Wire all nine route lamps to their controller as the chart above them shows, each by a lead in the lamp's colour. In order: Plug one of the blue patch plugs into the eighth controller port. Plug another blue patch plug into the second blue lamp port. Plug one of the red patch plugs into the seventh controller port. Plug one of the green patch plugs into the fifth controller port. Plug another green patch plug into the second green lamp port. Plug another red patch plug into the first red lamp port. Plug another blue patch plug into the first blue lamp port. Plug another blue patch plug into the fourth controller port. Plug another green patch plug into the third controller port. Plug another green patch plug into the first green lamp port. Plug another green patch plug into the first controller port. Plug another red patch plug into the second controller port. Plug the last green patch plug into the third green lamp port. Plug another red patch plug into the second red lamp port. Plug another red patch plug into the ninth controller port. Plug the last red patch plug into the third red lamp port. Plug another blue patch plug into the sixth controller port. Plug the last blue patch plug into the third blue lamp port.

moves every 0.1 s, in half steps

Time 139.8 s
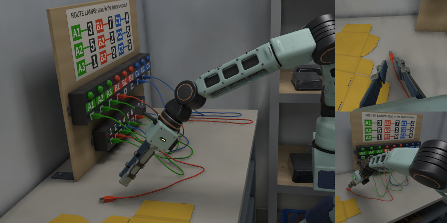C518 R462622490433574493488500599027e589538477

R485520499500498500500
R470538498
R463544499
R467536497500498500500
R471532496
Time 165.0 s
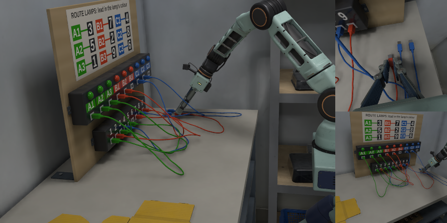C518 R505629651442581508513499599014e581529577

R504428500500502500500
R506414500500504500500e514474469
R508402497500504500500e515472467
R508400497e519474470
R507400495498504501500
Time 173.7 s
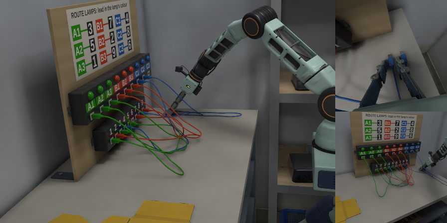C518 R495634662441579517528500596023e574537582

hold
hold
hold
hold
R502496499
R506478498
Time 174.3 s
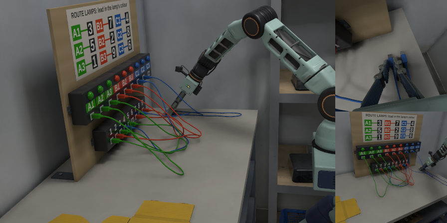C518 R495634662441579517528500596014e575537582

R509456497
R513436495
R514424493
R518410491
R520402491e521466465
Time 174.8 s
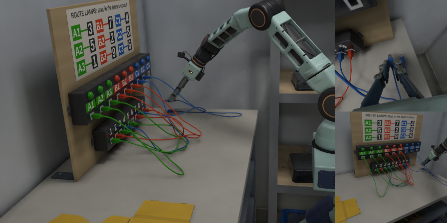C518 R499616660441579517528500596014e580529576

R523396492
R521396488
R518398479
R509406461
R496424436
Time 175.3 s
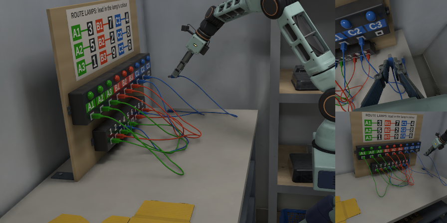C518 R504588654441579517528500596014e587520566

R484448414
R474476405
R468490401
R467498397
R466498395
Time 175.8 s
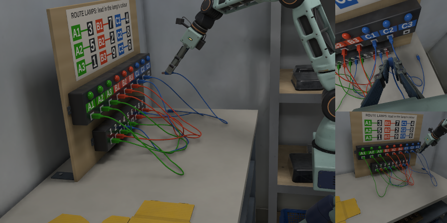C518 R497581628441578517528500596014e596512551

R467498399
R467498399
R466502402
R466508406
R468526431
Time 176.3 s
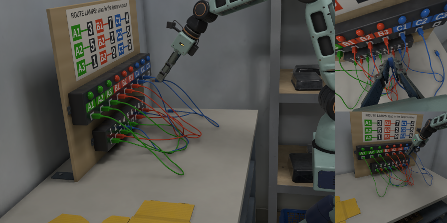C518 R488581601441579517528500596014e602509542

R469546456
R472560482e466510493
R476566498
R477566506
R480568509
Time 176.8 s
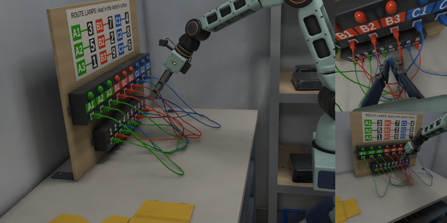C518 R481595596441579517528500596014e593512541

R479566508
R481560507
R481552507
R484544508
R483538511
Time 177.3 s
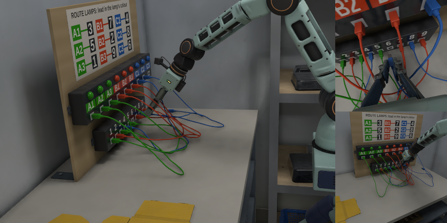C518 R476611598441579517528500596014e583517545

R481536511
R477524513
R476512511
R485504506
hold
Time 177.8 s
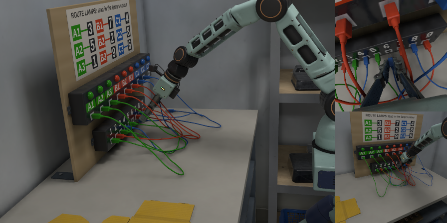C518 R470618601441579517528500596014e577521549

hold
hold
hold
R492500503
R483500506502498499500
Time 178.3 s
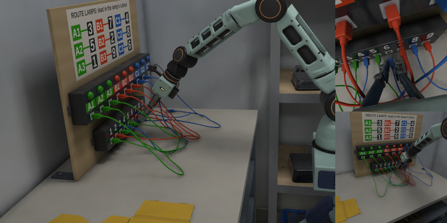C518 R469618601441579517527500596014e576521549

R479500506
R479500506500500500500
R479500508
R477500506
R475500507
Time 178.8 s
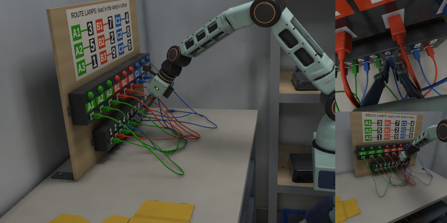C518 R465618602442580516527500596014e572524549

R471500508
R477500506
R479500506
R486500503
R494500502
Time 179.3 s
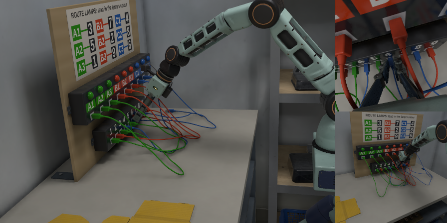C518 R464618603442580516527500596014e571525549

R496500501
hold
hold
R494500500501500502513
hold
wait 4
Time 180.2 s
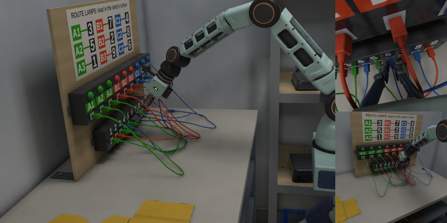C518 R464618603441579517527499596017e572524549

hold
hold
R508490499
R519472495
R531454491
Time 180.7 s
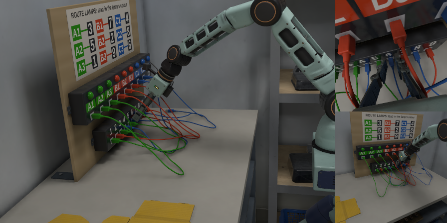C518 R465615602441579517527499596027e574523548

R538442486
R541432485
R543426484499502498500
R543426484
R543426484
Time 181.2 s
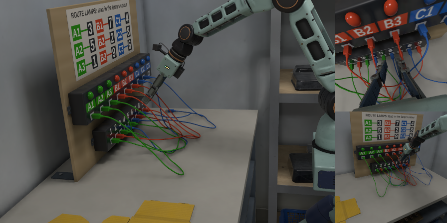C518 R476597598441579517528500596027e589514542

R547428494
R550432507500500500500
R551450535
R551478569
R546500592499502498500e492504518
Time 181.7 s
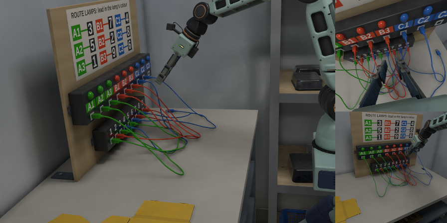C518 R490582605441579518528499596027e602509543

R543508599
R541510596
R544510601
R543510599501502502500
R542510597
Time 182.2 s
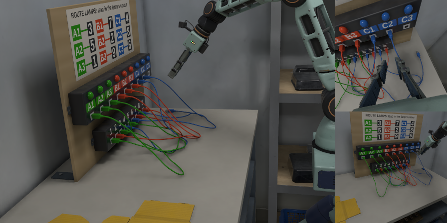C518 R502584632441579518529500596027e596512552

R542512597
R543516599
R536532593
R524552583500502500500
R510572569e468536552
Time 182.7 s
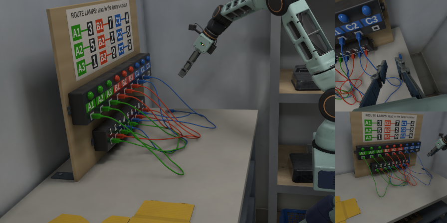C518 R512592658441579518529500596027e589519567

R499590549e467536544
R490598531503502501500e471534538
R486598524
R483582517
R483560513
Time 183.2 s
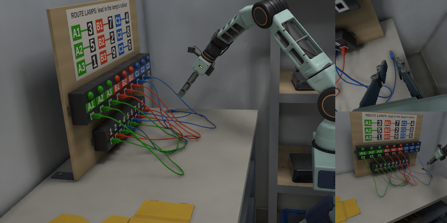C518 R509617668441579519530500595027e581530579

R485532506
R494512502
hold
hold
hold
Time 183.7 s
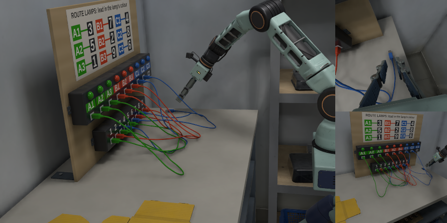C518 R507621668441578519530499595027e580532581

R484520504500498500500
R471538508500496500500
R468548512499496498500
R472540510500496500500
R473536508
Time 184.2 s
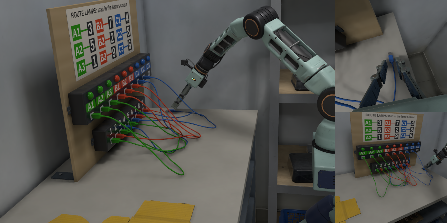C518 R501630670441579517527500596027e576539586

R477530508
R487516505
hold
hold
hold
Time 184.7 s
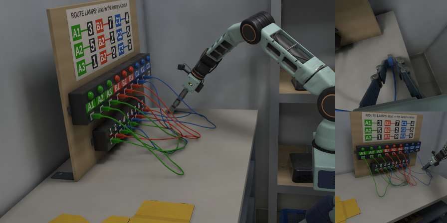C518 R498634672441579517527500596027e574542588

R500500500500500500473
hold
hold
hold
hold
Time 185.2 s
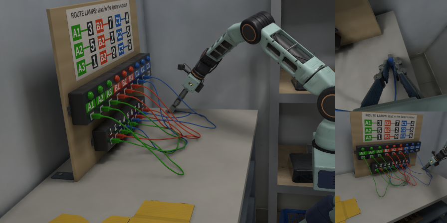C518 R498634672441579517527500596014e574542588

hold
R502496499
R511480496
R521460492
R525436493
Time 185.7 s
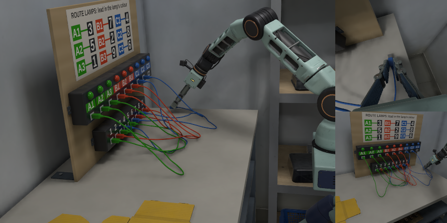C518 R501628670440578517527499596014e576539586

R521420492e514464469
R514406486
R505402479
R492402467
R479406454
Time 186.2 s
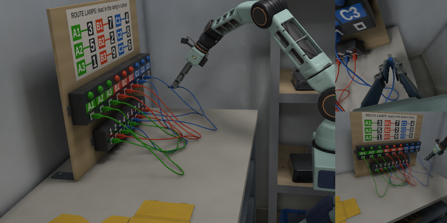C518 R502602664440578517527500596014e581528576

R469412445
R464420447500500500500
R452442469
R444468493
R447492507
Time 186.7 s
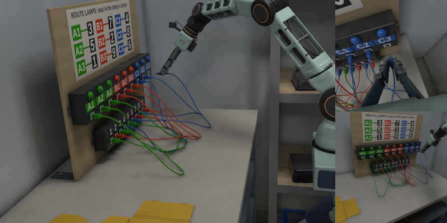C518 R490586656441579517527499596014e579525569

R461498510
R481498505
R494500502
hold
R500500500
R498500501
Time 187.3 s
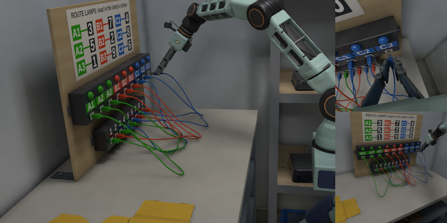C518 R487586657441579517527500596014e576528571

R490500502
R482500504
R479500506
R481500507500502500500
R481500507
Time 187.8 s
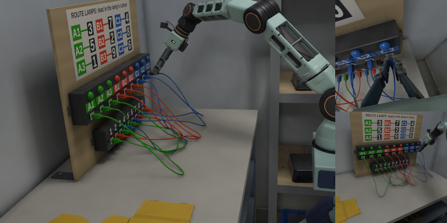C518 R483586658441579517527500596014e574532573

R477500506
R473500508
R469502509
R473502508
R479502506
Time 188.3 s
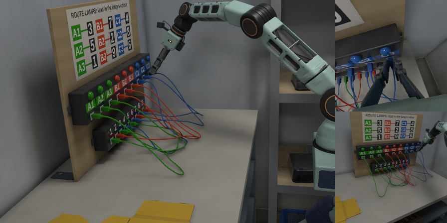C518 R480586658443580517528500596014e571536576

R486502503
R494500502e501492487
R496500501
hold
hold
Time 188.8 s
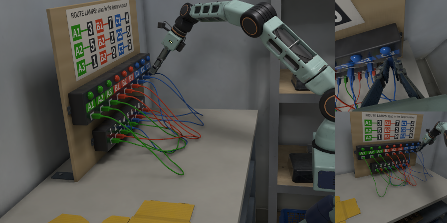C518 R480586658441579517528500596014e571534574

R494500500501500502513
hold
hold
hold
R504496499
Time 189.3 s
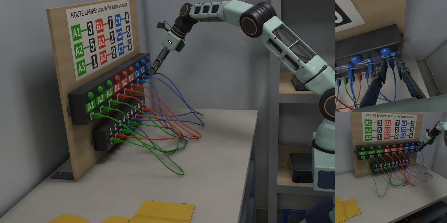C518 R480586658441579518528500596027e571534574

R514482497
R527466492
R538446482
R539438467
R525446440501500502500
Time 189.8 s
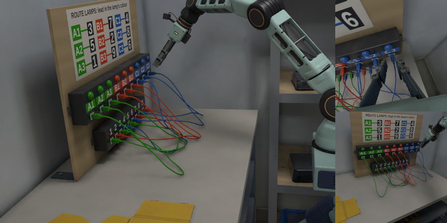C518 R487576654440578518528499596027e577527569

R506460412
R497468399
R495470400500500500500
R495470400501498502500
R494468398
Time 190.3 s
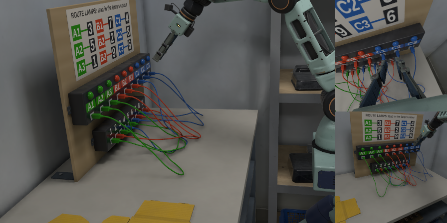C518 R487566628438577518528499596027e590514550

R495468400500500500500
R495470400
R495470400498500501500
R493470400499498503500
R492470403
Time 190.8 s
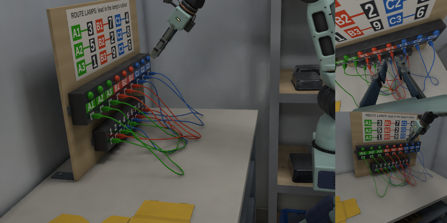C518 R486557600437575519528499596027e604508540

R495472410
R497474439500500500500
R499474468
R500484487
R499496496
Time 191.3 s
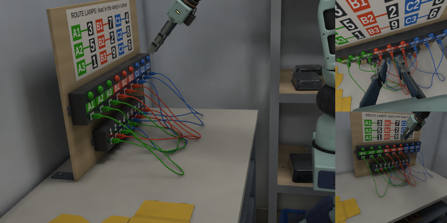C518 R485551586437575519528499596027e610507538

hold
hold
hold
hold
hold
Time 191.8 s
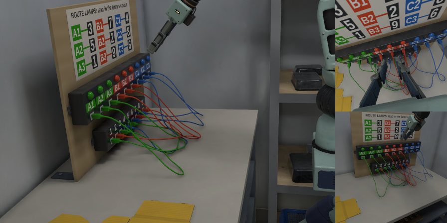C518 R485551586437575518527499596027e610507538

hold
hold
hold
hold
hold
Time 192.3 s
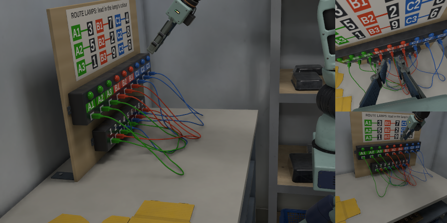C518 R485551586437575518527500596027e610507538

done
